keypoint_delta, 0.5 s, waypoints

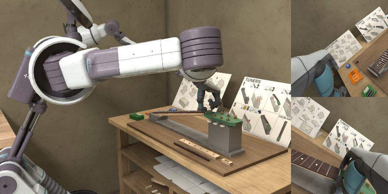R 285 393 1354, 3 100 2, 87 -4 49, 13, tips 24 34 133, 26 80 135, 9 54 93. L -82 215 1881, 1 100 0, -94 1 -35, 42, tips 22 -16 147, 21 -101 148, 9 -55 93. Base. Camera 566, -1 23 97, 100 4 0

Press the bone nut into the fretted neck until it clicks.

R500511500504500503496501498t499502500i499502501m500500500 L500500500t499499500i500500500m500500499 B500500500
